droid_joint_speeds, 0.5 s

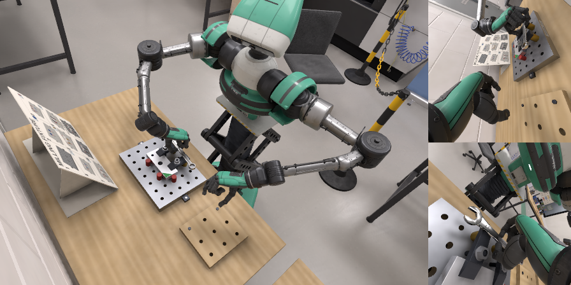R joints 90 24 -95 84 130 -87 -124, 387 11 75, -3 32 -95, -99 9 7, 4, tips 18 33 106, 18 59 108, 6 44 64, -10 41 57, -21 40 52. L joints 76 99 -80 129 104 -24 -58, 452 278 150, 57 2 -82, -35 91 -22, 32, tips 15 -14 124, 15 -79 125, 6 -44 74, -10 -40 66, -21 -39 60. Torso joints 275. Base. Camera 850 564 970, -51 -43 -75, -75 64 14

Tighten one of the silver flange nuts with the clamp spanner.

[0.09, -0.12, 0.06, -0.20, 0.09, 0.12, 0.26, 1.00, 0.000, 0.000, 0.000, 0.000, 0.000, 0.000, 0.000, 0.000, 0.000, -0.001, 0.002, -0.001, 0.000, 0.000, 0.000, 0.00, 0.00, 0.01, 0.00, 0.00, -0.01, 0.01, 0.67, 0.000, 0.000, 0.000, 0.000, 0.000, 0.000, 0.000, 0.000, 0.000, 0.000, 0.000, 0.000, 0.000, 0.000, 0.000, -0.003, 0.000, 0.000, 0.000]
